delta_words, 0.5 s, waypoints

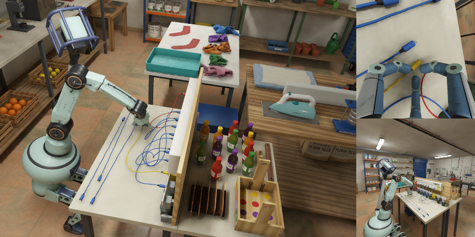R -128 1141 1450, 4 83 56, 89 -28 35, 20, tips 0 -18 133, 16 9 132, -16 9 133. Base. Camera 1165, 5 60 80, 100 -8 0

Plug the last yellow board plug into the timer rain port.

R down 18 away 4 tipaway 0 close 1t500503500i498499500m502499500 B500500500
